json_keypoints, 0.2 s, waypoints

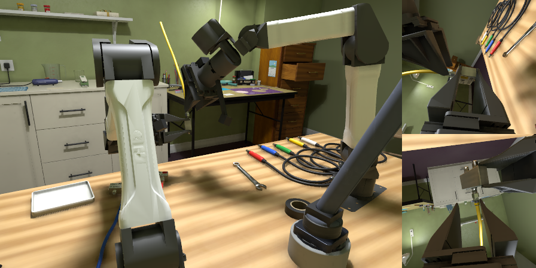R 420 -17 195, 80 10 -59, -9 100 5, 39. L 398 20 155, -6 -100 -1, -21 3 -98, 27. Camera -194 421 363, 76 -58 -31, -60 -80 2
{"right": {"points": [323.7, -29.1, 265.2, 422.7, -46.7, 193.2, 417.6, 12.2, 196.2]}, "left": {"points": [405.6, 139.9, 156.6, 393.1, 20.7, 131.9, 402.8, 19.5, 177.9]}}

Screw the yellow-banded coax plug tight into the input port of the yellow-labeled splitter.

{"right": {"points": [339.6, -54.5, 264.6, 438.5, -44.2, 191.2, 419.1, 11.3, 196.5]}, "left": {"points": [405.5, 139.8, 156.5, 393.9, 20.6, 136.7, 401.6, 19.6, 172.8]}}
